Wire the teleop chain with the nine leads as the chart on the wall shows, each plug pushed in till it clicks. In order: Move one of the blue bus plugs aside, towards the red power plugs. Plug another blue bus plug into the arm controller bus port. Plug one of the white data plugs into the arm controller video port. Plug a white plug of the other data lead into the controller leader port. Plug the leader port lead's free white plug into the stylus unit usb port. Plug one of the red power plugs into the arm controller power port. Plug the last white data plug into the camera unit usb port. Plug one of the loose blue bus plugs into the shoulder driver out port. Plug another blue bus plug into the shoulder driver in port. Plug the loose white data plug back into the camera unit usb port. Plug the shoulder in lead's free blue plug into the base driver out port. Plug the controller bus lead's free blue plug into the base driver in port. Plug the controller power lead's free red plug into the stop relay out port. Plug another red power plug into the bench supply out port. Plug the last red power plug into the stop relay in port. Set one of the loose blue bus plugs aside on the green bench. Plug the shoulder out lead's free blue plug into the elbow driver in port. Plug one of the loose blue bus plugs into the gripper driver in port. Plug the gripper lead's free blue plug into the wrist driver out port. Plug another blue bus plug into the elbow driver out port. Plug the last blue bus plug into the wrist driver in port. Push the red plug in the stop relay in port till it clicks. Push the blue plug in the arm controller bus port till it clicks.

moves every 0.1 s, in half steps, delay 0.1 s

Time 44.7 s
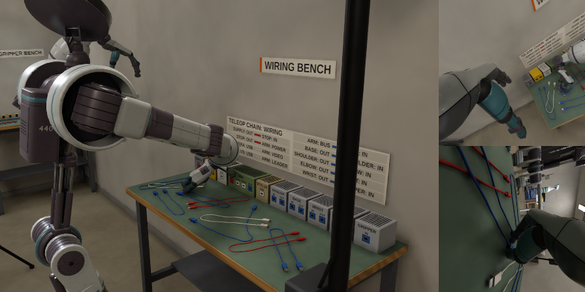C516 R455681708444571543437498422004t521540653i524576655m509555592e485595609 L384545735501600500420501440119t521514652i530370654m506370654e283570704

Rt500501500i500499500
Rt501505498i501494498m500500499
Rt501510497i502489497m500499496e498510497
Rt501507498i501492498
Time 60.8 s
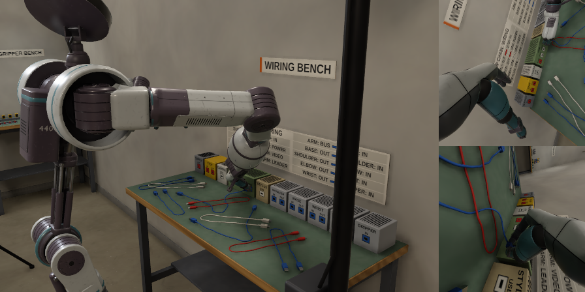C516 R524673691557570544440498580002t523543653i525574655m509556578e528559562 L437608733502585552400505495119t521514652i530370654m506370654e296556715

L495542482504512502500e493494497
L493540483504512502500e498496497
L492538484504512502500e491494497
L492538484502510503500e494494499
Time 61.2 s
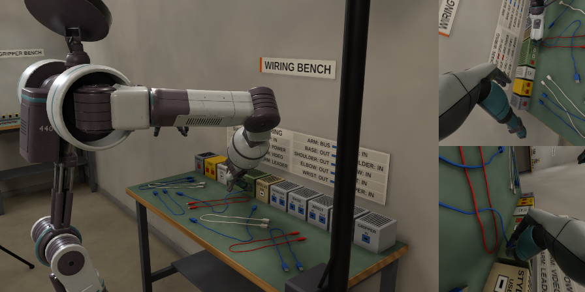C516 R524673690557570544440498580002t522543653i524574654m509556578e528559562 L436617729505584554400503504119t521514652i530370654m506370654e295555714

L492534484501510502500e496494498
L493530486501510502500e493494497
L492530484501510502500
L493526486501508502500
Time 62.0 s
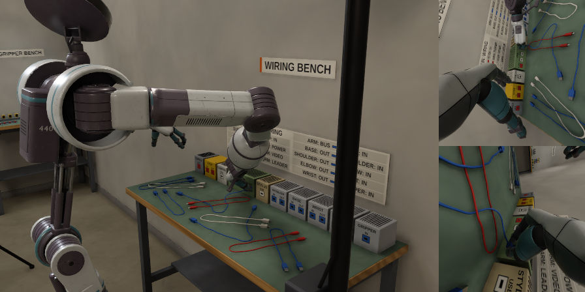C516 R524673690557570544440498580002t522543653i524574654m509556578e528559562 L433629724510582556401501516119t521514652i530370654m506370654e293554713

L496512493501504502500
L498508494
hold
L499502498
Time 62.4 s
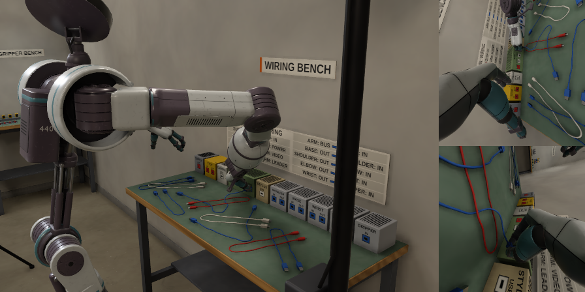C516 R524673690557570544440498580002t522543653i524574654m509556578e528559562 L432632722511582556402500519119t521514652i530370654m506370654e292553713

hold
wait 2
Lm500501500
Li498500500m500515501
Li495500500m500553484
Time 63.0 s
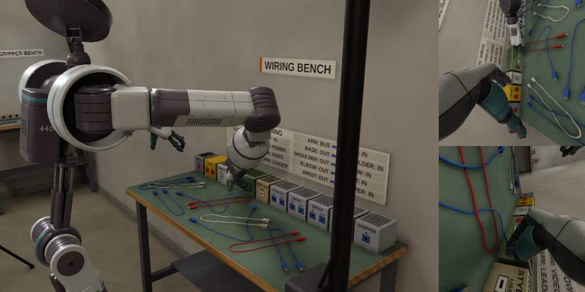C516 R524673690557570544440498580002t522543653i524574654m509556578e528559562 L432632722511582556402500519119t521514652i530370654m506370654e292553713

Li493500499m502570455
Li494500499m503553446
Lm502522461
hold
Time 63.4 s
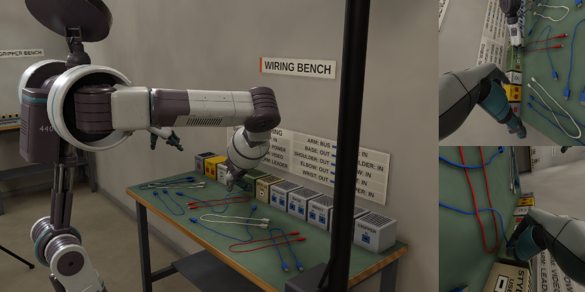C516 R524673690557570544440498580002t522543653i524574654m509556578e528559562 L432632722511582556402500519087t521514652i523371653m508441614e292553713

Lm500501492
Lm500500494
hold
hold
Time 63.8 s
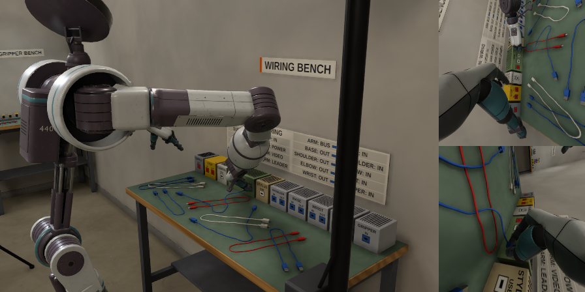C516 R524673690557570544440498580002t522543653i524574654m509556578e528559562 L432632722511582556402500519085t521514652i522371653m508446594e292553713

Rt501505499i501496499 L504506499500508500500t500497501i500511502
R497498499t501500500i500499500 L512510499500514500500t500493501i500514502
R486486490t500499500i500501500e501480497 L516512499499516498500t500490501i500515501
R473472477e503462491 L517512500499514498500t500490500i500511500
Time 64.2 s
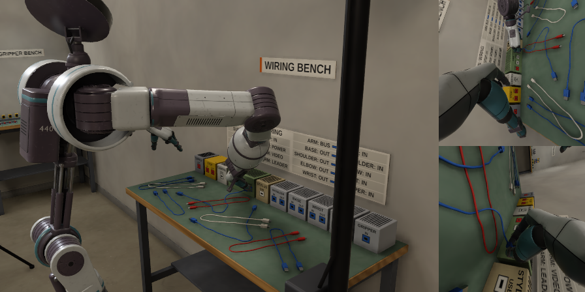C516 R524673690557570544440498580003t522542653i524575655m509556578e528559562 L433633722513582555403500524077t522511653i522380654m508446593e293553713

R466458465t500499500i500501500e507448481 L518514502499512496500t500490500i500510500
R474458450499500503500t499496500i499503500m500500502e510446469 L521520498500512493500t500490500i500510496
R506458433496502505500t499493500i499507500m500496505e516448446 L523522499499512488500t500489500i501511490
R544460419494504506500m500500507e519450422 L526520499502512484500t500490499i502510485
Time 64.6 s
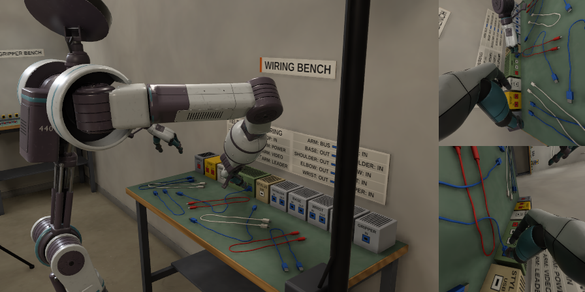C516 R518666684556570544440498580005t522540653i524576655m509556579e529550558 L438636722521582553406503533056t522497653i522395654m508446593e295554714

R575464403494506509500m500498507e519454403 L527522501502514482500t500490493i502509485
R589464396494508509500t500498500m499501509 L526526499501520480500t502489486i502509491
R594462393494508509500 L529528500502530482500t502489482i501509497
R591464395494506509500 L528532503503536483500t502491487
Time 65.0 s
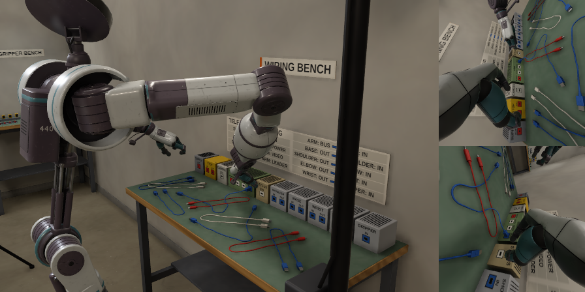C516 R531658665554574539443498582013t522535653i523582655m509553588e533540540 L444640722536578551411513543035t523483646i525409636m508446593e297556715

R576470412496506508500m500501502 L527528504504534488500t500492494i500505500
R562478431494506506500m500500501 L519522504502528492500t500491498
R553484442494504506500 L518516505503522493500t499499501i500501499
R558480439496504505500 L518516505504522495500t500504501i500501500
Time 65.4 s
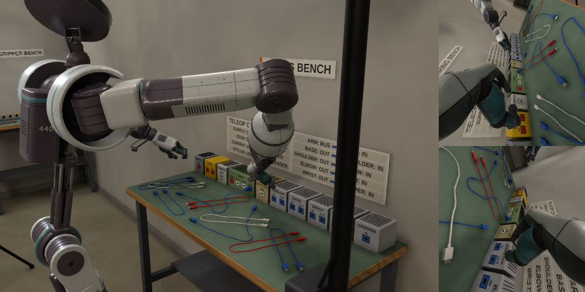C516 R546652647552578535447498585014t521534653i523583655m508554592e534535521 L450646721553573542424519562020t524471634i525416636m508446593e302556718

R570474418494506506500 L521524503503530498500t500499500e556474522
R584470400494506509500 L527522504503536498500t500495499
R594468393494506509500 L526526502506536501500
R596476389494508509500 L524526503505534504500t500498499i500502499e566490518
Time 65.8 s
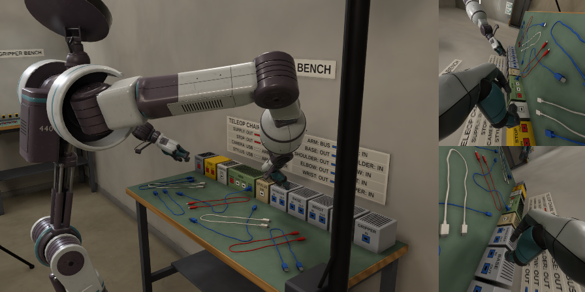C516 R560647632550581531450498586014t521534653i523583655m508554593e532530507 L454649722564570532439520577018t524470634i526417636m508446593e312551722

R596474392494508509500e483488432 L524522503505534504500t500501499i500500499e561498515
R596474392494508509500e483502432 L521522505504532507500e559502513
R593480391492506510500e485520431 L519524504504530507500t500498500i500499500e559502513
R595480390494508509500e483538429 L522520504506530508500e558504511
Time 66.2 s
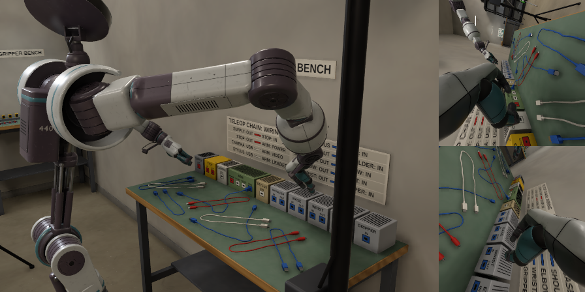C516 R579642609546585526454498589014t521534653i523583655m508554593e528528492 L459654722568571519459515590016t524468633i526418635m508446593e324550725

R596482389495508511500e484552434 L523518501505530511500e562504509
R597480391495508511500e482560442 L524516503506528513500e562502506
R596480392494508509500e486558458 L523518501507526514500e562502506
R591486395494508509500e494542477 L521520503507524514500e561506505
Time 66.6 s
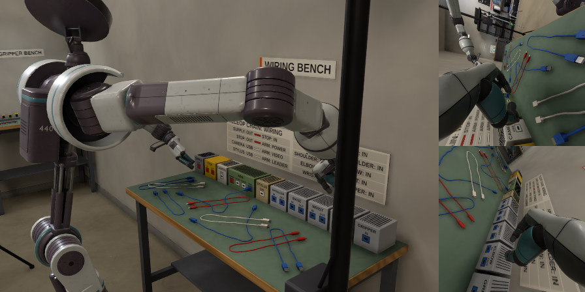C516 R599638587541589521458498591014t521534653i523583655m508554593e525538478 L463658722566575508478509597014t524466633i526417635m508446593e336551727

R578486408494506506500 L521520503506522515500e561508505
R563486429496504505500 L523520501506520515500e559510501
R545488453498504504500 L523518501506518513500e555512499
R530494470 L518518502504516509500e547514497
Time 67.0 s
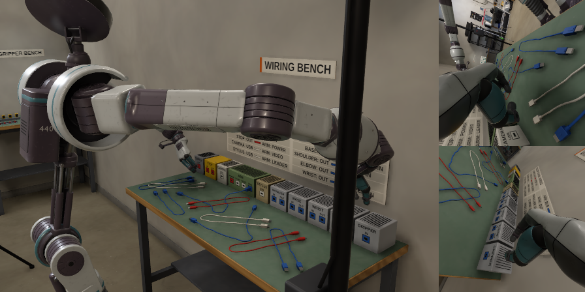C516 R615635568537592516462499592014t521534653i523583655m508554593e524544475 L467662722559581501494504600014t524466633i526417635m508446593e348553728

R514498485 L516518502502514503500
L512516499501512502500
R498498501 L507506500
L503500501500502500500
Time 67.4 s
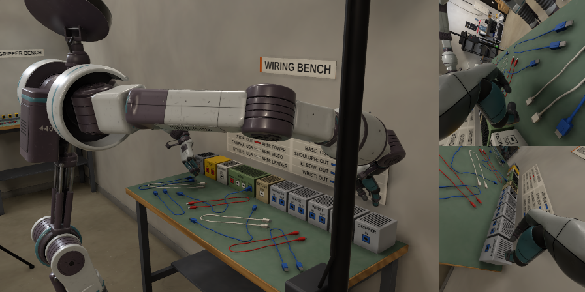C516 R619634564536592515463499593014t521534653i523583655m508554593e525545477 L470666722556583496504502600014t524466633i526417635m508446593e356556728

hold
hold
L504518499500498500500
L509538499
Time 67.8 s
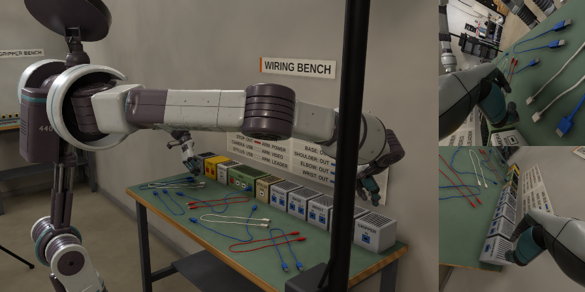C516 R619634564536592515463499593014t521534653i523583655m508554593e525544477 L471666722556583496505502600014t524466633i526417635m508446593e357556728

L511550498500496500500
L509546499
L503538501
L500530500
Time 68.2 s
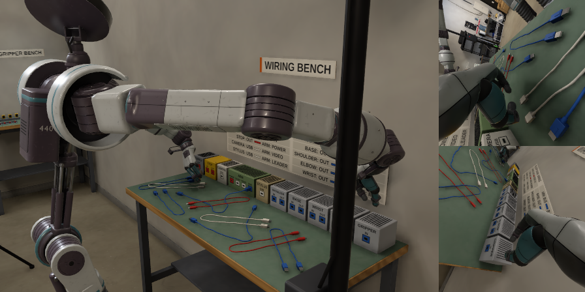C516 R619634564536592515463499593014t521534653i523583655m508554593e525544476 L473675722556583497503502600014t524466633i526417635m508446593e361562727

L500516500
hold
hold
hold
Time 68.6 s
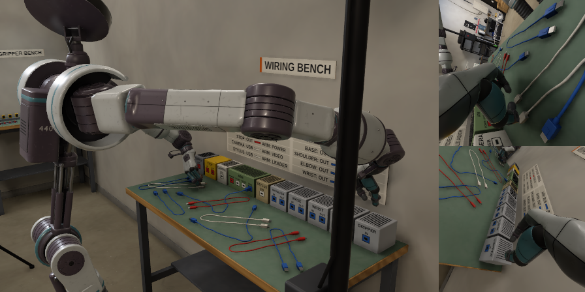C516 R619634564536592515463499593014t521534653i523583655m508554593e525544476 L473679722556583497503502600014t524466633i526417635m508446593e362564726

hold
L500502500t500499500i500501500
L501506497t501500500
L501510494t500498499i500502499m500500499
L503510493499504498500t500498500i500502500m500500501
L501506494499510498500t500499500i500501500m501500500
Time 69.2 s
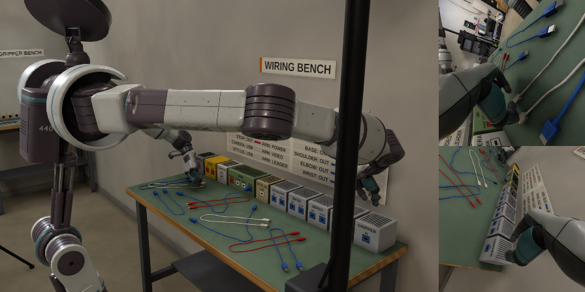C516 R619634564536592515463499593014t521534653i523583655m508554593e525544477 L473680722556583497503502600013t524465633i526418635m508446592e362565726

L500504493500516500500t500497499i500503499m500500498
L499504491500518500500t500499500i500501500m500499500
L500508493500514500500i500501500
L501510494500510500500t500501501i500500501m500500502
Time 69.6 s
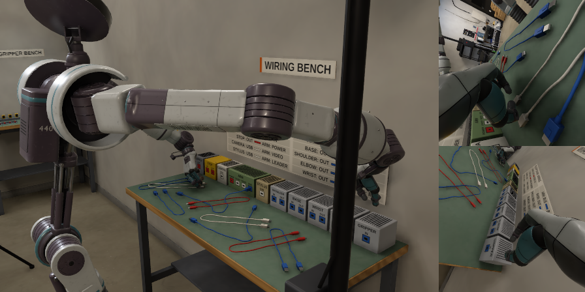C516 R619634564536592515463499593014t521534653i523583655m508554593e525544476 L473681720556583491512502599009t524463633i526421634m508446591e365566726

L501512497501506502500t500501500m500500501
L500512500t500497499i500503499m500500498
Lt501501501i500500501m501500500
L500504500i500499501m500500501
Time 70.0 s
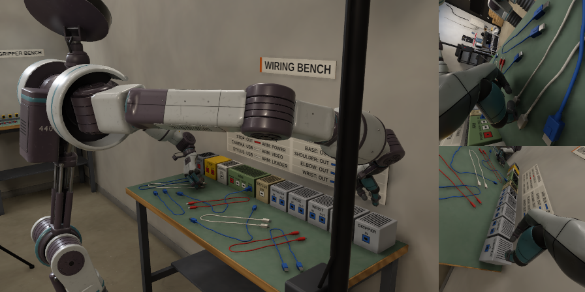C516 R619634564536592515463499593014t521534653i523583655m508554593e525544477 L473682719555583489517501598009t523462632i526421635m508445592e368568725

L500500500i500499501
Lt503502503
hold
hold
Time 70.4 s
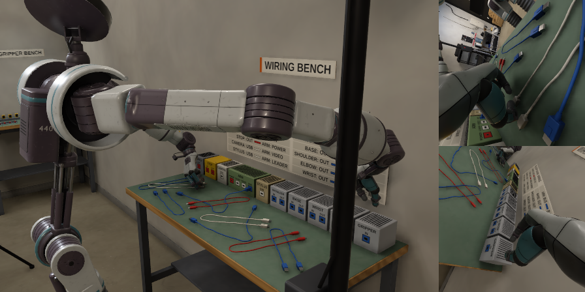C516 R619634564536592515463499593014t521534653i523583655m508554593e525545477 L473682719555583489517501598009t523462632i526421636m508445593e367567725

hold
Lt502503502
L500506500497500499500
L499506498497504499500
L498504497498508501500
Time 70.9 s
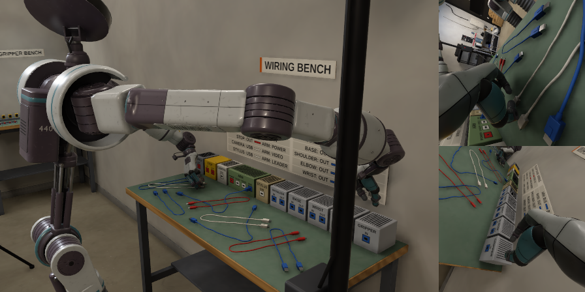C516 R619634564536592515463499593014t521534653i523583655m508554593e525545477 L473682719555583489517502598009t524462633i526421636m508445593e367567725

L499504496498510501500t502503503
L501506497498508501500
L501506497500506500500
L501504497t502501502
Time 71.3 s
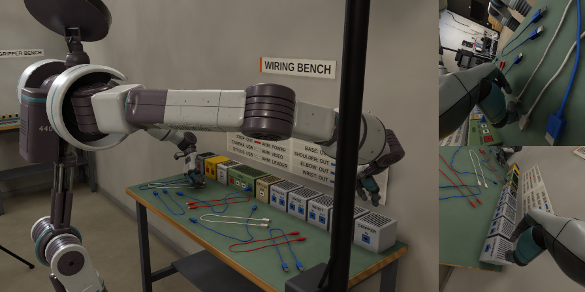C516 R619634564536592515463499593014t521534653i523583655m508554593e525545477 L472682718554583485523502597011t524464634i526421636m508445593e369568725

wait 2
Lt502500501
hold
L500504500
Lt501500500
Lt500499500i500502500
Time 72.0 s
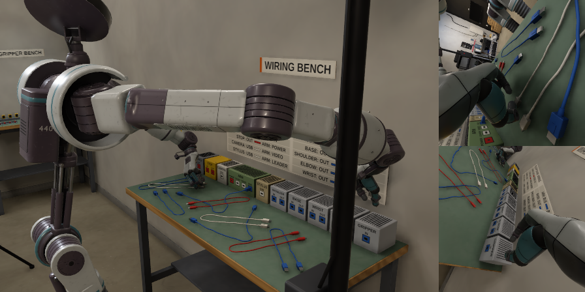C516 R619634564536592515463499593014t521534653i523583655m508554593e525545476 L473682718554583485524502597010t525464634i526421636m508445593e370568725

L501504502t500496499i501505499
L501502504t500495500i501506500
L501500504t500496500i500505500
Lt500497500i500505500
Lt500497500i500505500
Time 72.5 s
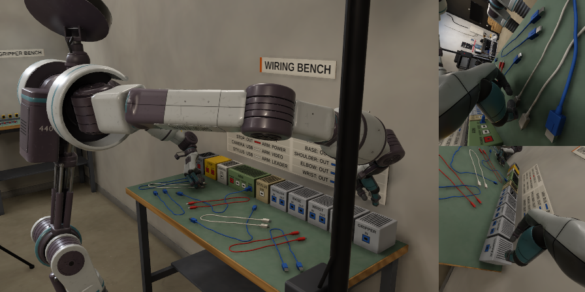C516 R619634564536592515463499593014t521534653i523583655m508554593e525544476 L473682719554583485524502597003t524459634i527426636m508445593e370568725

Lt500497500i501505500
Lt500496500i501505500
Lt500495500i501504500
Li500503500
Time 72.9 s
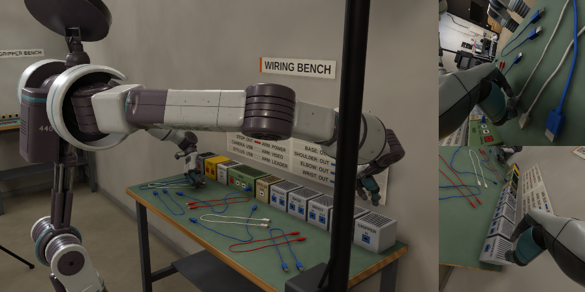C516 R619634564536592515463499593014t521534653i523583655m508554593e525544476 L473682719554583485524502597000t524456634i528432636m508445593e370568725

L500500500t500495500
L500496500t500498499
L500490500t501497498i501504498m500500499
L500484500t500498498i500503498m500501496
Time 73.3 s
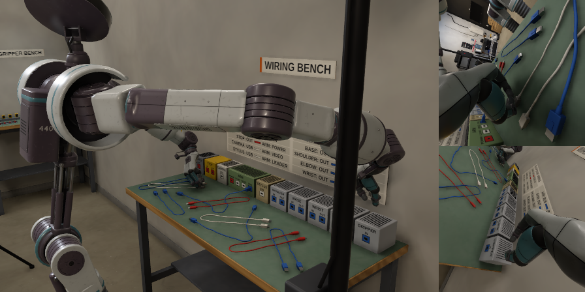C516 R619634564536592515463499593014t521534653i523583655m508554593e525544476 L473681719554583485524502597000t524452634i528434636m508445593e370568725

L499478498
L500474500t500498499i500502499m500500496
L500474500m500500497
L500478500m500500497
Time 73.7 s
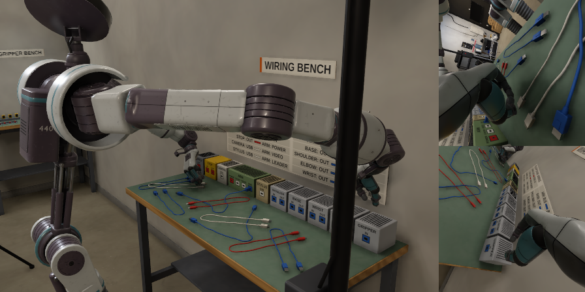C516 R619634564536592515463499593014t521534653i523583655m508554593e525544476 L473677719554583485524502597000t524452633i528435635m509446589e368565726

L500486500
L500492500t500499499i500501499m500500498
hold
hold
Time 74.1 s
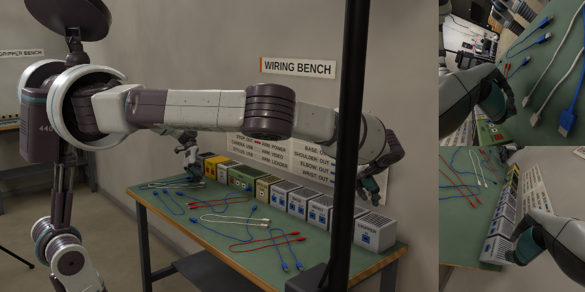C516 R619634564536592515463499593014t521534653i523583655m508554593e525544476 L473674719554583485524502597000t524452633i528435635m509446586e367563726

hold
L499480503499498498500
L498460504500494500500t501502500i500496500m500500502
L494440509500482500500t500510502i498488501m500501504
L489438512500474500500t500513501i498484500m500502505
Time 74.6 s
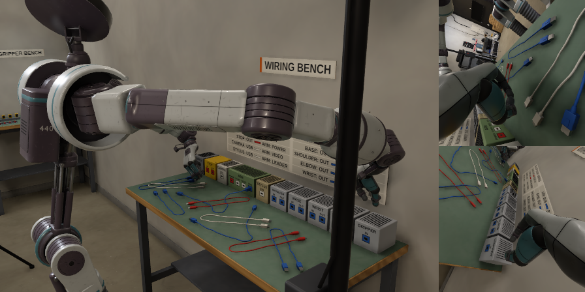C516 R619634564536592515463499593014t521534653i523583655m508554593e525544476 L473670719554583486522502597000t524453633i528434635m509446586e365561727

L488448515500474500500t500512501i498487500m500501504e447464507
L492466510500482500500t500506500m500498504e465474505
L496486505499490498500t500502499e482488502
R503504501498500501500 Le493498500
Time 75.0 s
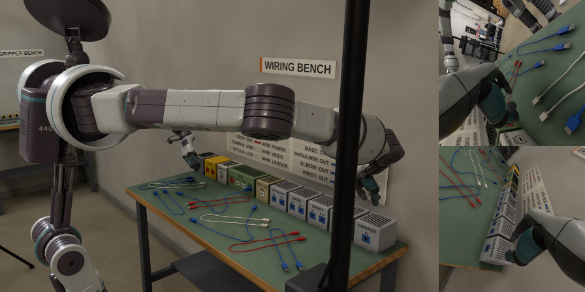C516 R619634564536592515463499593014t521534653i523583655m508554593e525545476 L471659722556583495506502600013t524466634i526418635m509447591e355554728

hold
R500500500
hold
hold
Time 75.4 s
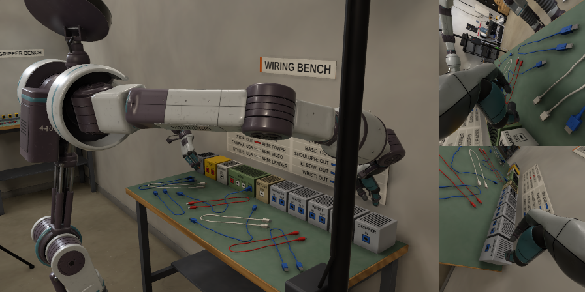C516 R619634564535592515463500593014t521534653i523583655m508554593e525544477 L471659722556582496505502600014t524466633i526418635m509445593e354553728

L503518501501500502500
L506540498
L508560497
L509562499500498500500
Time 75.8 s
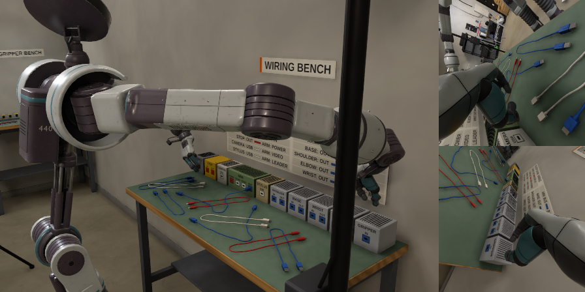C516 R619634564536592515463500593014t521534653i523583655m508554593e525544477 L471663722556583496505502600014t524466633i526418635m509445593e356555728

L506560498
L503552498501498502500
L502542499
L502532499
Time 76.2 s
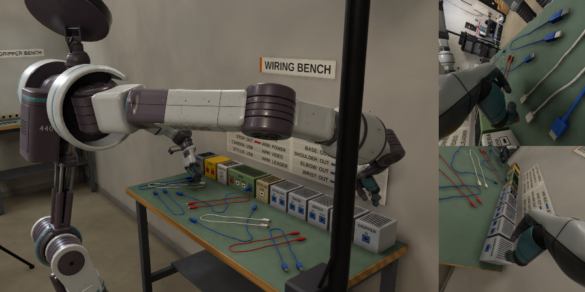C516 R619634564536592515463500593014t521534653i523583655m508554593e525544477 L473675722555583496504502600014t524466633i526418635m509445593e360563727

L500520500
hold
hold
hold
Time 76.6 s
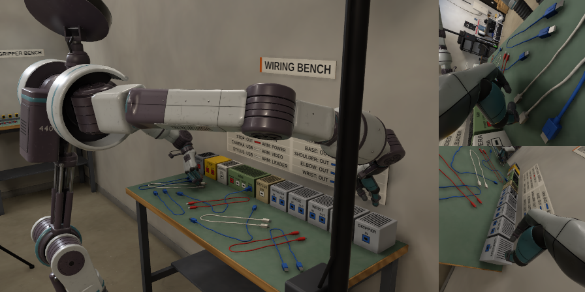C516 R619634564536592515463500593014t521534653i523583655m508554593e525544477 L473679722555583497504502600014t524466633i526418635m509445593e362565726

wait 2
L500504500500498500500t500497500i500503500
L499512498499494498500t500498499i500502499m500500499
L499518498501492497500t500499500i500501500m500501500
L499518498t500501500i500501500
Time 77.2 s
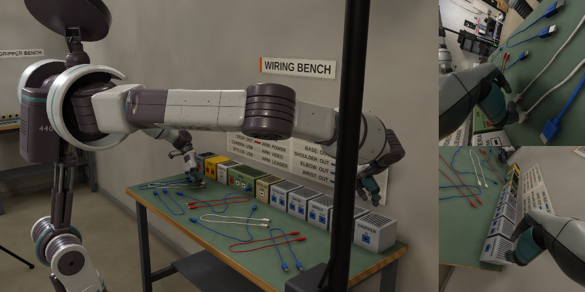C516 R619634564536592515463500593014t521534653i523583655m508554593e525544477 L473680722555583497502502600012t524464633i526419635m509445593e361566726

L500512500t500499499i500503499m500500499
Lt500499500i500501500m500499500
L500504500i500502500m500500499
Lt500500501i500499501m500500501
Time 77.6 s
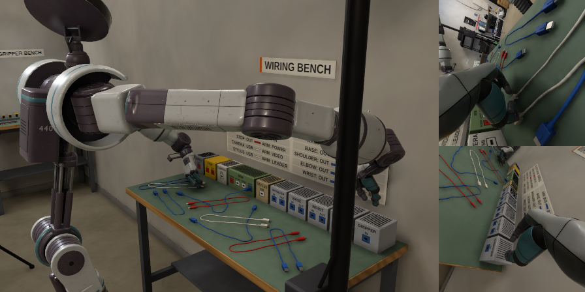C516 R619634564536592515463500593014t521534653i523583655m508554593e525544477 L473683722556583499500501600010t524464632i526421635m509446592e361568726

hold
Li500499500
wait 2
L499502498500502500500
L499502496498508501500
L500504493498514501500
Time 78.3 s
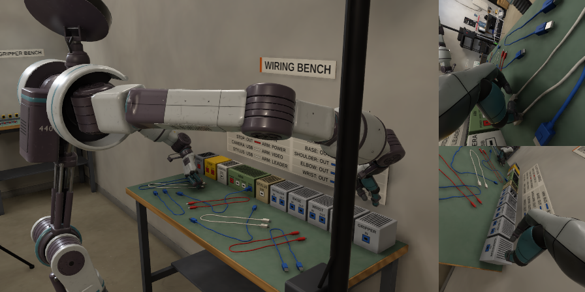C516 R619634564536592515463500593014t521534653i523583655m508554593e525544477 L472683722556583498501502600010t524464633i526420635m509446593e361568726

L502504492500518500500
L500506493500518500500
L500506493500516500500
L501506494500510500500
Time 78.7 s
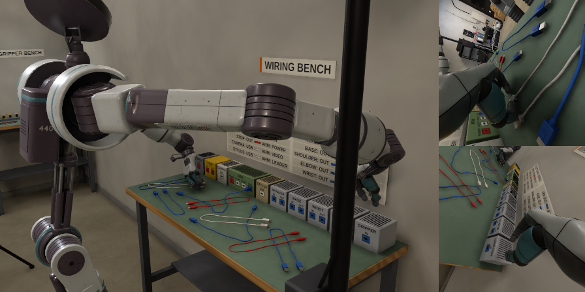C516 R619634564536592515463500593014t521534653i523583655m508554593e525544477 L472684720556583491513502599010t524464633i526420635m509446593e365569725

Lt500499500
L500500500
L500500500
hold
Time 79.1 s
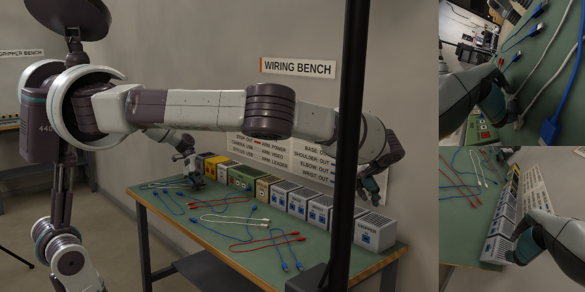C516 R619634564536592515463500593014t521534653i523583655m508554593e525544477 L472684719555583490516502599010t524463633i526420635m509446593e366570725

hold
Lt501500500
hold
hold
L502502499
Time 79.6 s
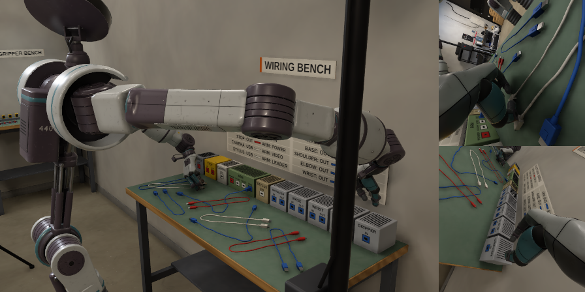C516 R619634564536592515463500593014t521534653i523583655m508554593e525544477 L473684719555583490516502599009t524463633i526420635m509446593e366570725

L501504497498502501500
L502504496
L502504496t501501500
L501502497
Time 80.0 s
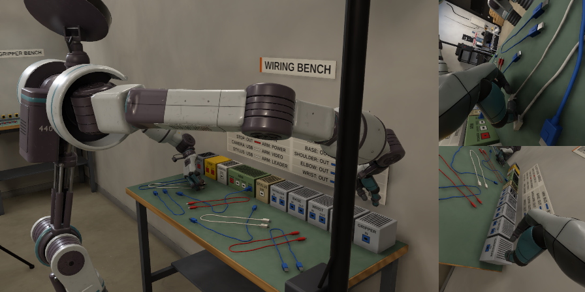C516 R619634564536592515463500593014t521534653i523583655m508554593e525544477 L473684718555583489516502599009t524463633i526420635m509446593e367570725

hold
L500502500
L500502500500500500500t501500501
hold
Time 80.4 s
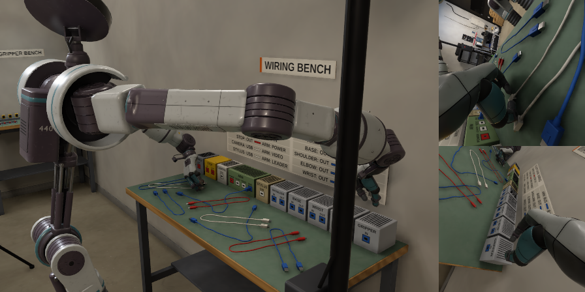C516 R619634564536592515463500593014t521534653i523583655m508554593e525544477 L473684718555583489517502599010t524463633i526420635m509446593e367570725

hold
hold
hold
L501504497
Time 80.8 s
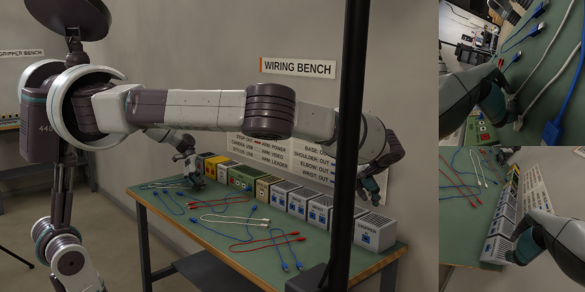C516 R619634564536592515463500593014t521534653i523583655m508554593e525544477 L473684718555583490517502599010t524463634i526420635m509446593e367569725

L499504496t501500500
L498504494
L499502496
hold
